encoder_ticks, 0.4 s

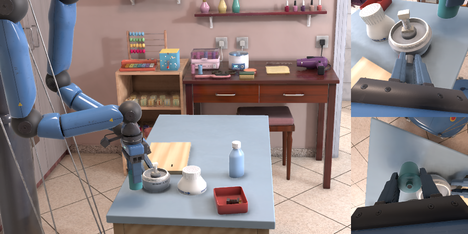R joints -19 -5 103 0 -98 -15, 388 -110 84, 0 0 -100, -55 84 0, 43. L joints -12 -20 86 73 -31 67, 391 41 33, 60 -62 -50, -80 -50 -35, 18. Torso joints 816. Base. Camera 876 -1604 830, -21 92 -33, 98 21 -4
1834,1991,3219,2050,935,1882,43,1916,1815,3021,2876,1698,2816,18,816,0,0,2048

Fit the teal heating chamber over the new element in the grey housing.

1782,2057,3272,2050,814,1935,31,1918,1816,3020,2876,1697,2815,0,816,0,0,2048
